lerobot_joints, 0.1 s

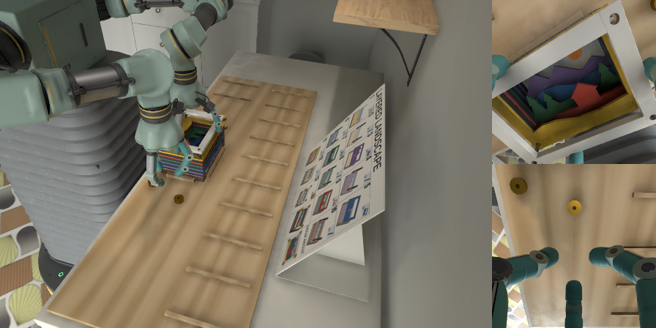R joints 112 45 -111 112 -107 95 -115, 457 -225 959, 0 0 -100, 86 -51 0, 36, tips 0 -26 146, 22 13 146, -22 13 146. L joints 99 9 -96 101 -114 101 -30, 430 -34 935, 0 1 -100, 0 -100 -1, 139, tips 0 79 147, 68 -36 147, -68 -36 147. Torso joints 324. Base. Camera 770 -735 1499, -19 73 -66, 96 28 3
{"right_j1.pos": 111.8, "right_j2.pos": 45.1, "right_j3.pos": -110.9, "right_j4.pos": 112.3, "right_j5.pos": -106.6, "right_j6.pos": 95.4, "right_j7.pos": -115.0, "right_grip.pos": 25, "right_thumb_x.pos": 0.0, "right_thumb_y.pos": -26.1, "right_thumb_z.pos": 146.5, "right_index_x.pos": 22.3, "right_index_y.pos": 12.9, "right_index_z.pos": 146.1, "right_middle_x.pos": -22.3, "right_middle_y.pos": 12.7, "right_middle_z.pos": 146.4, "left_j1.pos": 98.7, "left_j2.pos": 8.9, "left_j3.pos": -96.1, "left_j4.pos": 101.3, "left_j5.pos": -114.1, "left_j6.pos": 101.1, "left_j7.pos": -29.8, "left_grip.pos": 98, "left_thumb_x.pos": 0.0, "left_thumb_y.pos": 78.6, "left_thumb_z.pos": 146.6, "left_index_x.pos": 68.0, "left_index_y.pos": -35.9, "left_index_z.pos": 146.9, "left_middle_x.pos": -67.7, "left_middle_y.pos": -36.0, "left_middle_z.pos": 146.8, "t1.pos": 324.4, "forward.pos": 0.0, "left.pos": 0.0, "turn_left.pos": 0.0}

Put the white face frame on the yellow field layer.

{"right_j1.pos": 111.8, "right_j2.pos": 45.1, "right_j3.pos": -110.9, "right_j4.pos": 112.3, "right_j5.pos": -106.6, "right_j6.pos": 95.4, "right_j7.pos": -115.0, "right_grip.pos": 25, "right_thumb_x.pos": 0.0, "right_thumb_y.pos": -26.8, "right_thumb_z.pos": 146.3, "right_index_x.pos": 22.5, "right_index_y.pos": 12.7, "right_index_z.pos": 145.9, "right_middle_x.pos": -22.6, "right_middle_y.pos": 12.5, "right_middle_z.pos": 146.2, "left_j1.pos": 98.1, "left_j2.pos": 8.9, "left_j3.pos": -96.5, "left_j4.pos": 101.2, "left_j5.pos": -114.6, "left_j6.pos": 100.6, "left_j7.pos": -29.6, "left_grip.pos": 87, "left_thumb_x.pos": 0.0, "left_thumb_y.pos": 75.5, "left_thumb_z.pos": 147.9, "left_index_x.pos": 49.0, "left_index_y.pos": -31.5, "left_index_z.pos": 150.9, "left_middle_x.pos": -48.7, "left_middle_y.pos": -31.6, "left_middle_z.pos": 150.8, "t1.pos": 324.4, "forward.pos": 0.0, "left.pos": 0.0, "turn_left.pos": 0.0}
